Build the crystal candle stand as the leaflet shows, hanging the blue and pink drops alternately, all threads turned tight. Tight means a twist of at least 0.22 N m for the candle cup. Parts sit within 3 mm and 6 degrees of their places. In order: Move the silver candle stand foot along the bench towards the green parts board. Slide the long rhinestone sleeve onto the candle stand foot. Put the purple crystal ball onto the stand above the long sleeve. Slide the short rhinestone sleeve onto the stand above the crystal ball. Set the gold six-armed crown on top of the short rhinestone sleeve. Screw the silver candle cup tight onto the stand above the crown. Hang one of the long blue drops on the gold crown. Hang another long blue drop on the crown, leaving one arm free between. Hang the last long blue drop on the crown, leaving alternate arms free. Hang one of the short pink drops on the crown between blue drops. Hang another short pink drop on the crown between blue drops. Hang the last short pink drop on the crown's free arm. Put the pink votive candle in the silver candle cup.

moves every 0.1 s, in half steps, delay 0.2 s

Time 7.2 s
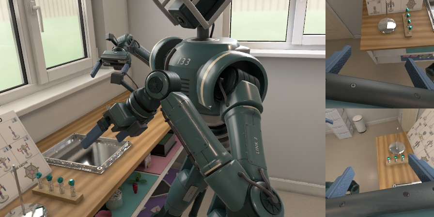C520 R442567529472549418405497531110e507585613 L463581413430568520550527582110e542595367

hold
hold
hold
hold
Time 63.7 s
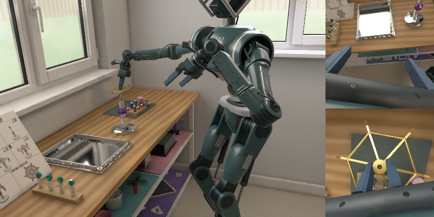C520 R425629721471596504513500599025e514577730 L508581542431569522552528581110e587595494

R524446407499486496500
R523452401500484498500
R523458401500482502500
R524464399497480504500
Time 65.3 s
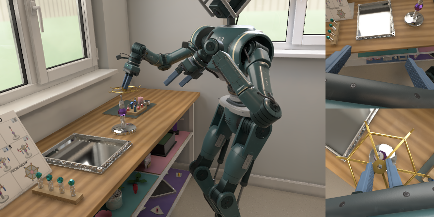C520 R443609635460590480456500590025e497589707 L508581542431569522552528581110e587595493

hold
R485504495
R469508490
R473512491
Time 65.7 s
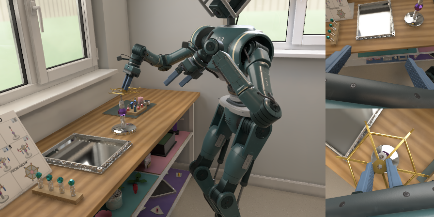C520 R443609634460589479455500589025e497590706 L508581542431569522552528581110e587595493

R485514495
R494514497
R498514498
R500508500
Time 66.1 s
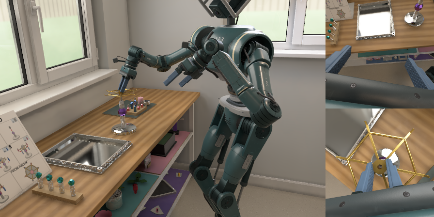C520 R438612633460589479455500589025e496591704 L508581542431569522552527581110e587595493

hold
hold
hold
R500504502494500497500
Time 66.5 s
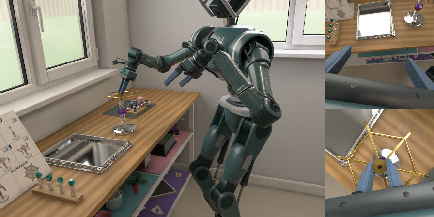C520 R438614632460589479455500589025e496591704 L508581542431569522552528581110e587595493

R497508504489500494500
R497510504491500496500
R500508502
R500508500507500503500
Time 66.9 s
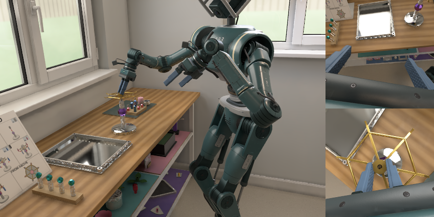C520 R437615633462589474455506589025e497592705 L508581542431569522552528581110e587595493

R500508498513500507500
R500504498509500506500
hold
hold
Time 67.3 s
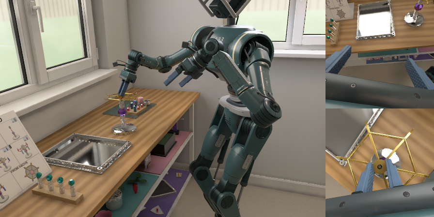C520 R438617632460589479455500589025e497592704 L508581542431569522552527581110e587595493

hold
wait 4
R500512498
R500522498
R500524500
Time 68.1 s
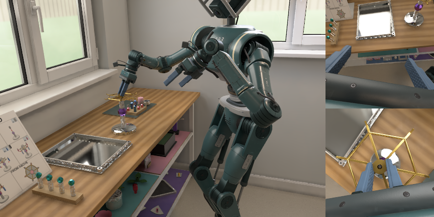C520 R438617632459589479455500589025e497592704 L508581542431569522552528581110e587595493

R500516500
R500508500
R500504500
hold
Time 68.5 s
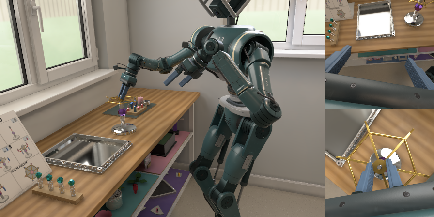C520 R438621632459589479455500589025e498594704 L508581542430569522552528581110e587595493

hold
R500504500500500500521
hold
hold
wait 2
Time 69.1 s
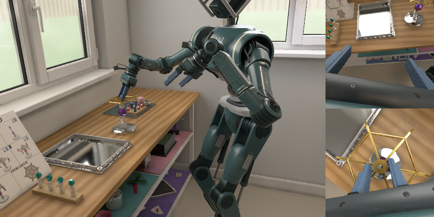C520 R438621632459589479455500589039e498594704 L508581542431569522552527581110e587595494

hold
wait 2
R509476506500502498500
R520454514500504498500
R527442528503514496500
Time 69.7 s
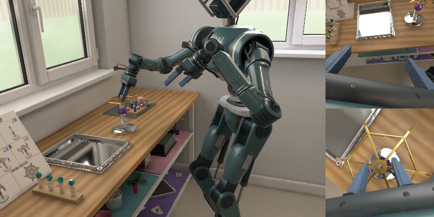C520 R438622632459589479455500589046e498594704 L508581542431569522552528581110e587595493

R534442545503524493500
R537452564504530491500
R537468582504532491519
R536486597502534488500
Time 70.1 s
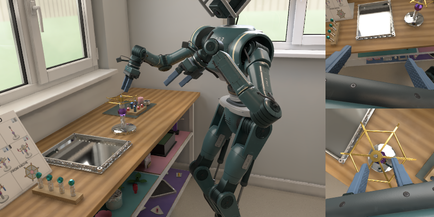C520 R443610638460590485464500593046e498590708 L508581542431569522552527581110e587595493

R534502600502534488521
R529516601503534486500
R527524603501534486500
R523532602500534488500
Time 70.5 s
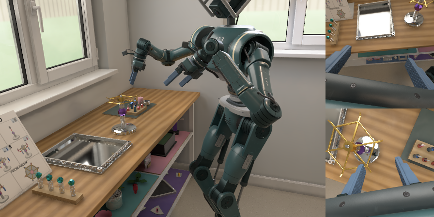C520 R451606658464593496488500599065e505584720 L508581542431569522552527581110e587595494

R522538598500534488500
R520542596498534487500
R521546594496532487500
R519550591497532485500
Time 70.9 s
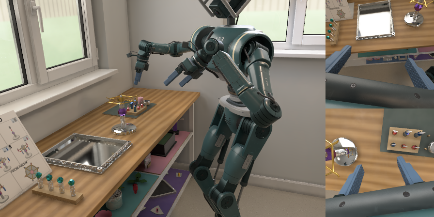C520 R457613680473596504515500599068e519572735 L508581542431569522552527581110e587595494

R518554589496534487500
R516558587496534487500
R514560586494532487500
R512566584492532488500
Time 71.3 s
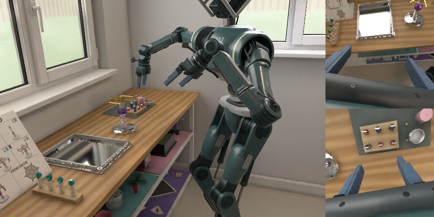C520 R461623700484598507539500592068e527550740 L508581542431569522552527581110e587595494

R511568580494532489500
R510572573494532489500
R510574565492532490500
R505564546493526493500
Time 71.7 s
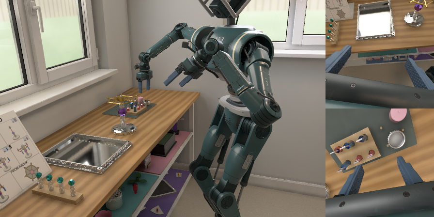C520 R463637719494600505561500579068e528546740 L508581542430569522552527581110e587595494

R503550525497518495500
R502526509498508498500
R500506502
hold
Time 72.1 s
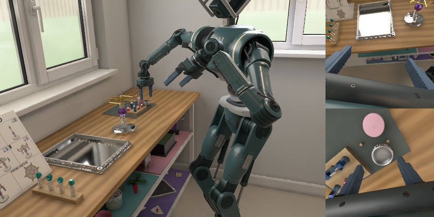C520 R465651730500600500575500566068e526556740 L508581542431569522552528581110e587595494

hold
R499516506
R500534510
R500538508
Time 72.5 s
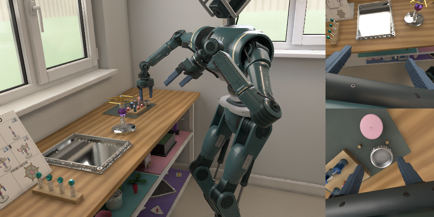C520 R465651730500600500576500565068e526557740 L508581542431569522552528581110e587595493

R499534504
R500524500
R500516500
R500508500
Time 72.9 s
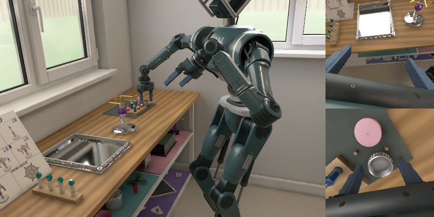C520 R464659732500600500576500566068e526563740 L508581542431569522552528581110e587595493

hold
hold
R500500500500500500460
R500500500500500500460
